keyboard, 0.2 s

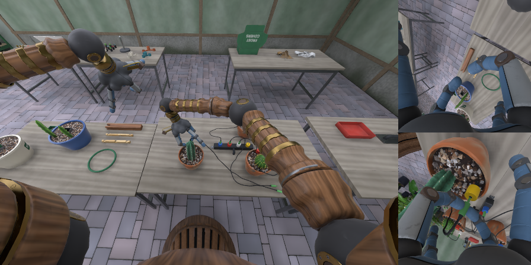R -51 711 492, 45 84 -32, 59 0 81, 7, tips 0 -14 162, 116 0 177, 2 13 161, -116 0 177. L -349 371 594, -10 82 57, 88 34 -33, 25, tips 0 22 163, 144 0 159, 0 -23 163, -140 0 163. Base. Camera 889, 0 78 63, 100 0 0

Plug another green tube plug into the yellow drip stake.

R> d1 f3 s1 x7 L> d1 r1
